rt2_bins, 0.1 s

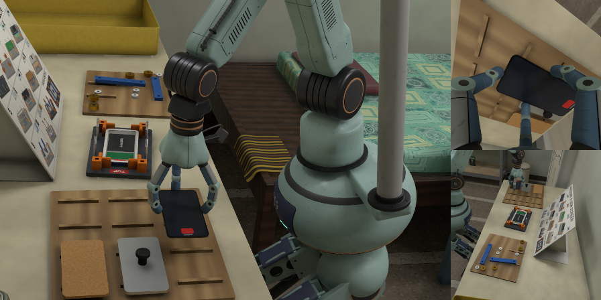R 340 245 79, 1 1 -100, 3 100 1, 83, tips 0 -48 147, 45 26 146, -43 24 147. Base. Camera 607 1414 837, -25 -85 -47, -97 23 11

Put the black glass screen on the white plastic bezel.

0 131 110 131 128 128 127 132 128 128 128 128 128 128 128 128 128 128 128 128
